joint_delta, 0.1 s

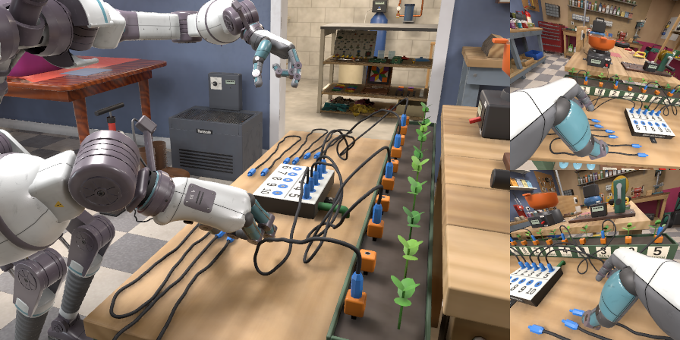R joints 67 46 -19 99 73 -60 31, 820 -263 46, 1 65 -76, 100 3 4, 50, tips 21 10 153, 21 106 155, 9 55 93. L joints 93 82 -52 126 69 -48 80, 692 286 192, 18 -62 -76, -96 -28 0, 50, tips 21 -9 153, 21 -106 154, 8 -54 93. Torso joints 284. Base. Camera 1084 -857 409, -35 86 -37, 93 37 0

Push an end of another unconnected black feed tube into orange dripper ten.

R499500500499500501498501t500500500i500500500m500500500 L500500500500500500500499t501500500i500500500m500500500 B500500500
